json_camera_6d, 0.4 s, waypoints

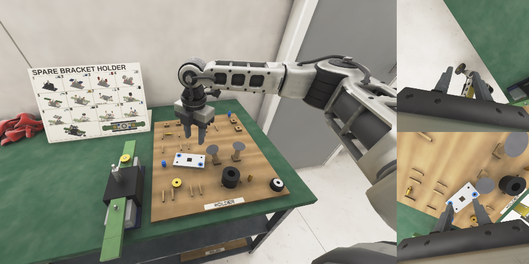R -12 17 501, 0 76 65, 81 38 -45, 43. L -500 218 178, 0 77 64, 61 -51 60, 44. Base. Head -20 40. Camera 1260, 0 -76 -65
{"right": {"position": [-0.012, 0.017, 0.501], "rotation": [0.583, -0.524, 0.621, 0.812, 0.377, -0.445], "gripper": 0.043}, "left": {"position": [-0.500, 0.218, 0.178], "rotation": [-0.790, -0.392, 0.471, 0.613, -0.510, 0.604], "gripper": 0.044}, "base": [0.000, 0.000, 0.000], "head": [-0.350, 0.701]}

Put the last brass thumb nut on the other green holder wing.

{"right": {"position": [-0.027, 0.041, 0.488], "rotation": [0.002, -0.646, 0.763, 1.000, 0.002, -0.001], "gripper": 0.044}, "left": {"position": [-0.500, 0.218, 0.179], "rotation": [-0.790, -0.392, 0.471, 0.613, -0.510, 0.604], "gripper": 0.044}, "base": [0.000, 0.000, 0.000], "head": [-0.349, 0.701]}
